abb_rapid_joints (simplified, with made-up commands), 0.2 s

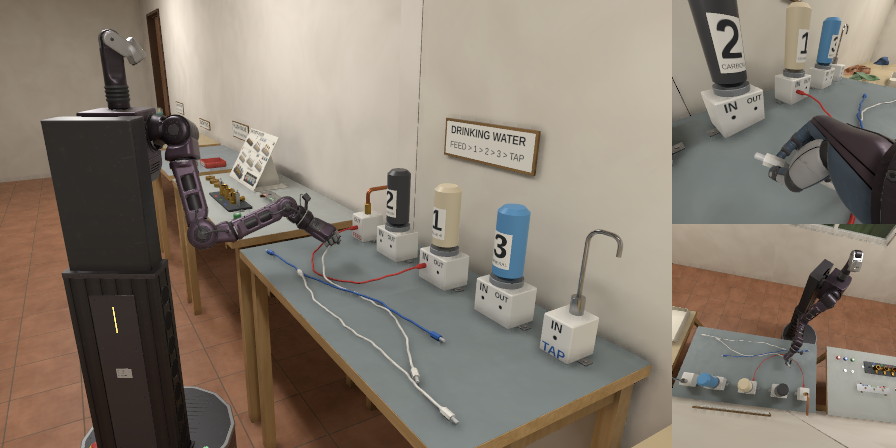R joints -18 8 75 108 3 -60 73, 109 -623 73, 49 -37 -79, -58 -81 2, 4, tips 14 27 104, 14 49 105, 5 38 52, -8 36 47, -18 35 43. Torso joints 773. Base. Camera -1390 -686 636, 95 4 -32, 4 -100 -1
MoveAbsJ [-18.0,7.8,75.3,107.5,3.0,-60.2,72.9], v10, fine, tool0;
g_MoveTo 3.6;
Set_thumb [13.7,27.4,104.1];
Set_index [13.9,49.2,105.4];
Set_middle [5.4,38.1,52.2];
Set_ring [-8.1,35.9,46.8];
Set_little [-18.4,34.9,42.6];
Set_torso [772.9];
Set_base [0.0,0.0,0.0];

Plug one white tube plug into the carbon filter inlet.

MoveAbsJ [-8.4,11.7,75.6,101.9,-10.9,-62.9,79.5], v200, fine, tool0;
g_MoveTo 0.0;
Set_thumb [16.9,55.8,90.3];
Set_index [19.0,21.2,90.5];
Set_ring [-8.2,35.5,47.2];
Set_little [-17.8,34.2,43.2];
